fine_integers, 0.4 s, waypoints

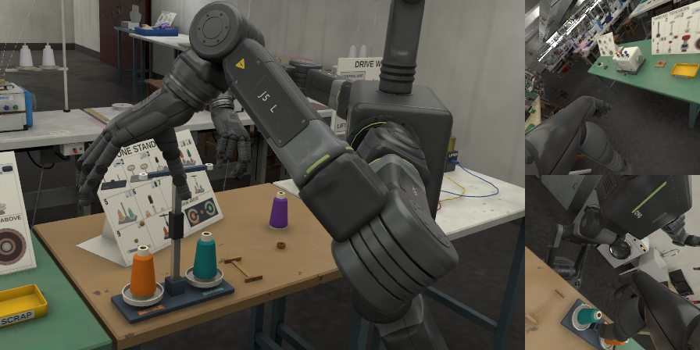R 332 -175 293, 14 14 -98, -73 68 0, 55, tips 15 9 125, 23 81 126, 6 79 125, -10 40 66, -22 39 59. L 332 432 452, 0 -1 -100, -96 -29 1, 96, tips 15 12 123, 21 -106 124, 4 -106 125, -13 -107 122, -28 -104 102. Base. Camera 93 1070 711, 12 -94 -32, -99 -15 7
33187,-17508,29350,-11863,27099,1099,5543,1534,942,12492,2343,8052,12557,627,7920,12547,-1015,3999,6596,-2164,3880,5916,33160,43245,45240,25209,-18611,28,9600,1502,1197,12309,2110,-10565,12424,401,-10619,12530,-1255,-10691,12154,-2815,-10436,10222,0,0,0

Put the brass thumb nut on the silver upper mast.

26492,-28691,17769,-13221,28271,118,5111,1541,1440,12472,2344,7974,12556,627,7914,12545,-1014,4008,6667,-2115,3900,5828,33123,43208,45263,25211,-18606,20,9600,1501,1197,12309,2110,-10565,12424,401,-10619,12530,-1256,-10691,12154,-2815,-10436,10223,-12,-3,1
